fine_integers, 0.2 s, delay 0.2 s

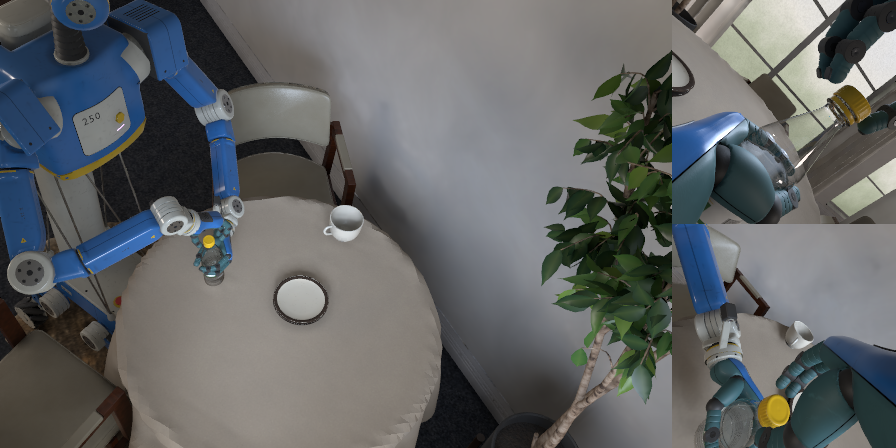R 466 16 938, -1 6 -100, 34 94 5, 46, tips 15 16 124, 21 77 125, 4 77 126. L 458 -16 836, -14 -99 0, -99 14 9, 6, tips 13 -35 120, 20 -60 121, 5 -52 116. Base. Camera 1209 -778 2402, -27 56 -78, 81 58 13
46621,1576,93778,-5374,-30792,-839,4603,1477,1623,12410,2091,7719,12514,439,7732,12551,45778,-1607,83641,11491,-12101,10381,586,1264,-3507,11996,1979,-6010,12117,469,-5177,11578,0,0,0

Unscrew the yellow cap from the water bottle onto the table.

46606,1564,93787,-5376,-30794,-835,4632,1482,1552,12456,2087,7727,12511,434,7759,12552,46826,-1776,83694,13543,-10766,12648,0,2019,-7098,10209,1990,-3857,11331,508,-4934,11442,-19,2,4
